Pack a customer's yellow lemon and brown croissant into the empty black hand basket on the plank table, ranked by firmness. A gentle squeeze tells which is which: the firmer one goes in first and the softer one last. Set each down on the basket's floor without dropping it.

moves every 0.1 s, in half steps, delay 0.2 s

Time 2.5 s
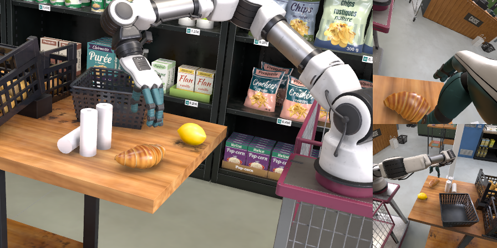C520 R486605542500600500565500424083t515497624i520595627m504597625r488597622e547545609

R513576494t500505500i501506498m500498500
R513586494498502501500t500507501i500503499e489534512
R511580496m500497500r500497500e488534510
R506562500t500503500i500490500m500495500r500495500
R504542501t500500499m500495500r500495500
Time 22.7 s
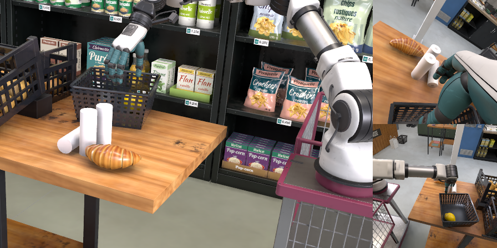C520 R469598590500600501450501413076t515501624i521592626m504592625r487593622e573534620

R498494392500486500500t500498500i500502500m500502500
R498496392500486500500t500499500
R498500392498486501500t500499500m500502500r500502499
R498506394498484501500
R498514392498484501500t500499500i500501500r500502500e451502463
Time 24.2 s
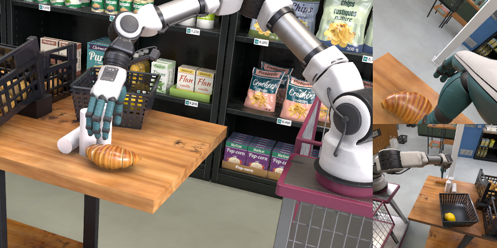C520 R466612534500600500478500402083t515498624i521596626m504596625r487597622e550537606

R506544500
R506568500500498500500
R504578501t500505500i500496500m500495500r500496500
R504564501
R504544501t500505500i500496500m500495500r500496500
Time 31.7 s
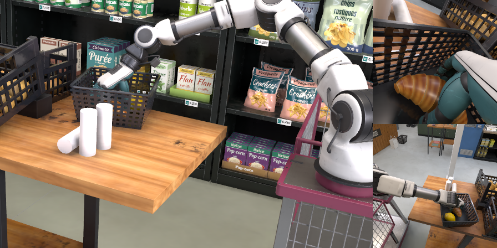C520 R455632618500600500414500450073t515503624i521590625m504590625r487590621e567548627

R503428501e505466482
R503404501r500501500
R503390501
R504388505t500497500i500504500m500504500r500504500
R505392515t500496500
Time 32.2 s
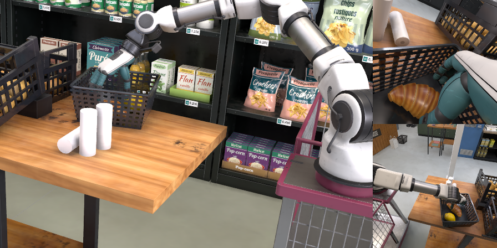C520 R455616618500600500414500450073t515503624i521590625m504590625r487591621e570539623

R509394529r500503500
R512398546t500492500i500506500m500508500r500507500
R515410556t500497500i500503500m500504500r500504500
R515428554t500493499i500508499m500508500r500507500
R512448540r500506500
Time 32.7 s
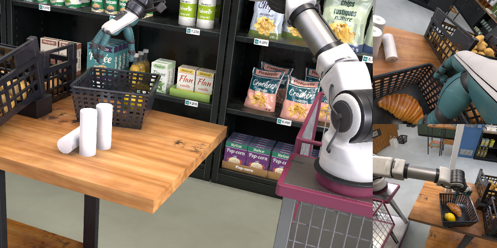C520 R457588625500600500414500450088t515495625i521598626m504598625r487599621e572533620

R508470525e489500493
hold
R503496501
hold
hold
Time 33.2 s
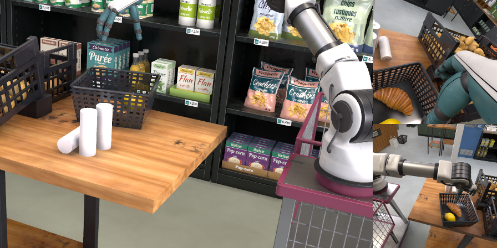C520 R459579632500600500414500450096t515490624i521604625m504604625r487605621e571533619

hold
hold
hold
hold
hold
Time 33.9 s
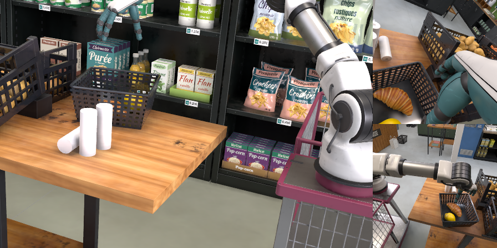C520 R459579632500600500414500450096t515490624i521604625m504604625r487605621e571533619

done
